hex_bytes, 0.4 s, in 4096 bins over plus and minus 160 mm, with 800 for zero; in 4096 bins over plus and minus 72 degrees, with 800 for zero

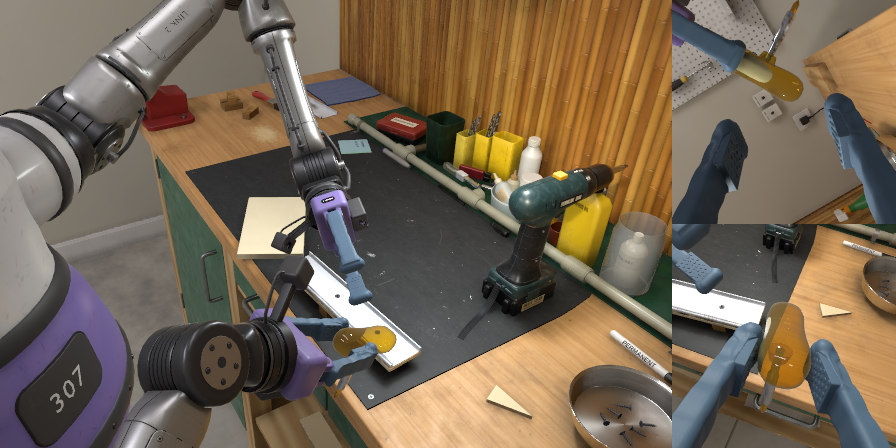R 13 470 471, 63 49 61, 65 10 -75, 31. L 23 480 599, 26 21 -94, 17 95 26, 55. Camera 1513, 0 55 83, 100 0 0

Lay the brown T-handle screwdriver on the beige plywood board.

7F47EF7F1812815837CB283082D7B98477D0504720
